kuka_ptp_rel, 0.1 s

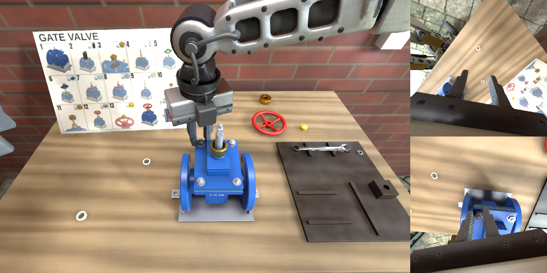R joints 107 11 -108 98 -74 74 61, 394 11 159, 0 0 -100, 34 -94 0, 20. L joints 145 73 -122 129 -65 97 -7, 301 284 274, 0 0 -100, 87 50 0, 43. Torso joints 354. Base. Head 0 49. Camera 118 0 476, 66 0 -75, 0 -100 0

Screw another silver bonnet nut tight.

R: PTP_REL {A1 -0.78, A2 0.18, A3 0.99, A4 0.16, A5 -0.76, A6 0.81, A7 -11.67}
L: PTP_REL {A1 0.01, A2 -0.10, A3 0.02, A4 -0.06, A5 0.06, A6 0.00, A7 0.01}
